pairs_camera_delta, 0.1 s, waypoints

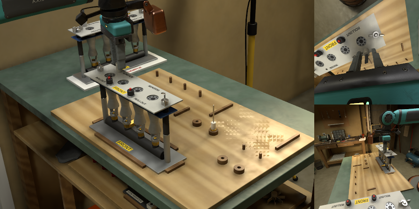R -103 -115 1336, 5 87 48, -42 -42 80, 30. Camera 1608, -5 -87 -48

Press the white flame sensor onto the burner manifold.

position x=-1 y=-36 z=-20 rotation rx=+0.3 ry=-0.1 rz=+0.2
